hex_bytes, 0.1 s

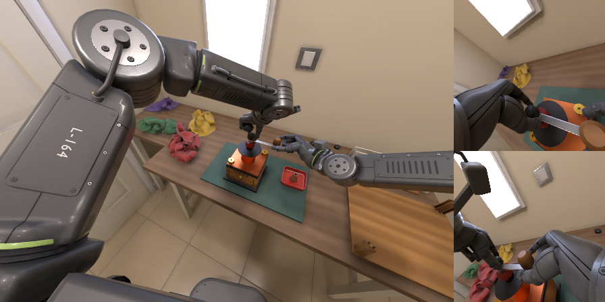R 168 347 387, -85 36 38, 41 0 91, 18, tips 13 18 105, 13 61 105, 5 36 62, -8 34 56, -18 33 50. L 90 340 425, 0 100 0, 41 0 -91, 13, tips 13 -21 105, 13 -56 106, 6 -37 62, -9 -33 56, -18 -33 50. Base. Camera 576, 0 70 71, 100 0 0

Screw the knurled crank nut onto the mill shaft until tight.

800800800800800800C838008008008008008008008008008008008008008008007FD80A7FF8007FD91AFFF7FE7CE7F57FF8437F58008017EC80080D7F37FC8007E3800800800
